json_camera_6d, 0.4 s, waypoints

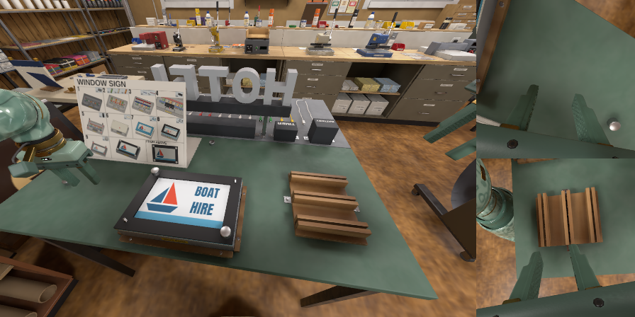R 365 -26 279, -44 64 63, 0 -70 71, 35. L -429 61 444, -1 72 70, -99 7 -9, 45. Base. Head 0 44. Camera 451, 0 -72 -70
{"right": {"position": [0.365, -0.026, 0.279], "rotation": [-0.898, -0.318, -0.305, 0.004, -0.699, 0.715], "gripper": 0.035}, "left": {"position": [-0.429, 0.061, 0.444], "rotation": [0.118, 0.692, -0.712, -0.993, 0.074, -0.092], "gripper": 0.045}, "base": [0.000, 0.000, 0.000], "head": [0.001, 0.768]}

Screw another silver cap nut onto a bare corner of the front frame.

{"right": {"position": [0.365, -0.026, 0.279], "rotation": [-0.898, -0.317, -0.305, 0.004, -0.699, 0.715], "gripper": 0.035}, "left": {"position": [-0.533, 0.038, 0.469], "rotation": [0.693, 0.508, -0.511, -0.720, 0.471, -0.509], "gripper": 0.045}, "base": [0.000, 0.000, 0.000], "head": [0.001, 0.768]}
